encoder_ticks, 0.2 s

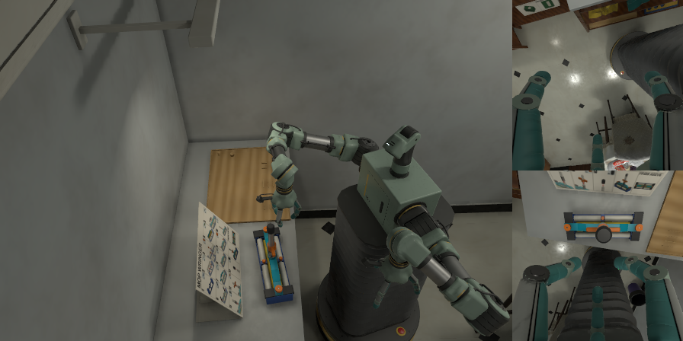R joints 108 21 -82 98 -116 123 -14, 463 -49 361, 4 4 -100, -63 -78 -6, 56, tips 0 -36 147, 31 18 147, -31 18 147. L joints 152 76 -108 130 -109 146 -89, 253 361 403, 0 0 -100, 0 -100 0, 142, tips 0 82 147, 71 -41 147, -71 -41 147. Torso joints 376. Base. Camera 795 893 1624, -17 -68 -71, -95 30 -6
3275,2289,1119,3161,729,3449,1885,56,0,-36,147,31,18,147,-31,18,147,3781,2912,817,3528,810,3712,1035,142,0,82,147,71,-41,147,-71,-41,147,376,0,0,2048

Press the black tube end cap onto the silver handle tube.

3283,2279,1154,3228,748,3466,1962,100,0,-61,147,53,31,147,-53,31,147,3780,2911,817,3527,810,3711,1036,142,0,82,147,71,-41,147,-71,-41,147,376,0,0,2048
